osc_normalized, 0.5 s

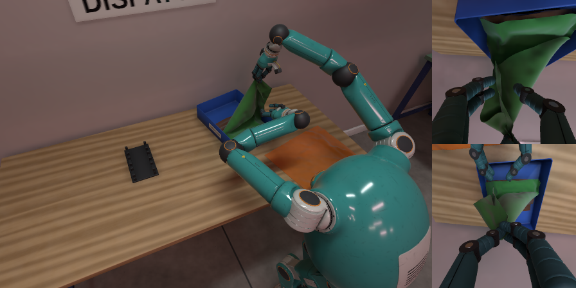R 630 -42 328, 30 -1 -96, 0 100 -1, 0, tips 0 -5 146, 12 0 145, -12 6 148. L 554 -48 199, 88 -14 -45, 16 99 1, 30, tips 0 24 145, 12 -22 147, -12 -23 147. Base. Camera -113 694 977, 57 -39 -72, -55 -83 1

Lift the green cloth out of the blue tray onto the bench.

[0.000, 0.000, 0.000, 0.000, 0.000, 0.000, 1.00, 0.000, 0.000, 0.000, 0.000, 0.000, 0.000, 0.000, 0.000, 0.000, 0.097, -0.080, -0.056, -0.006, -0.004, 0.088, 0.52, 0.000, 0.000, 0.000, 0.000, 0.000, 0.000, 0.000, 0.000, 0.000, 0.000, 0.000, 0.000]
